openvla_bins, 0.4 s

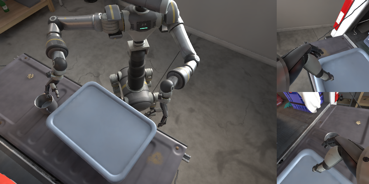R -499 25 1005, 11 98 19, -89 1 46, 69, tips 12 -2 104, 20 80 105, 5 80 105, -8 34 56, -18 33 50. L 89 156 958, -71 63 32, -67 -74 -3, 72, tips 12 3 104, 18 -81 105, 3 -81 105, -11 -82 102, -23 -81 89. Camera 1132, 5 -53 -85

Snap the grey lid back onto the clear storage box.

done
